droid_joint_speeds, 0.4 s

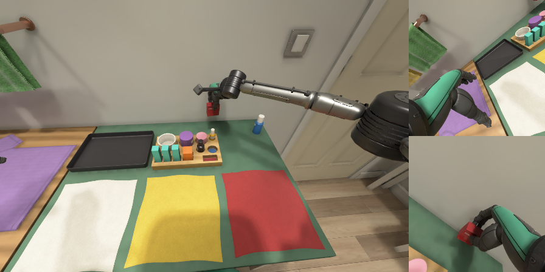R joints 94 33 -93 80 43 -49 61, 704 -99 928, 26 3 -96, 96 10 27, 22, tips 15 28 124, 24 64 125, 6 65 125, -10 42 56, -22 42 51. L joints 107 125 -83 136 89 -67 11, 330 432 1009, -1 1 -100, -100 0 1, 96, tips 15 12 123, 21 -106 124, 4 -106 125, -13 -107 122, -28 -104 102. Torso joints 228. Base. Head -5 36. Camera 149 -7 1282, 71 -7 -70, -9 -100 1

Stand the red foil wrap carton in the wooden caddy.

[0.01, 0.23, 0.00, 0.64, -0.19, -0.38, 0.39, 0.93, 0.000, 0.000, 0.000, 0.000, 0.000, 0.000, 0.000, 0.000, 0.000, 0.000, 0.000, 0.000, 0.000, 0.000, 0.000, 0.00, 0.00, 0.00, 0.00, 0.01, 0.00, 0.00, 0.00, 0.000, 0.000, 0.000, 0.000, 0.000, 0.000, 0.000, 0.000, 0.000, 0.000, 0.000, 0.000, 0.000, 0.000, 0.000, -0.002, 0.000, 0.000, 0.000, 0.00, 0.00]
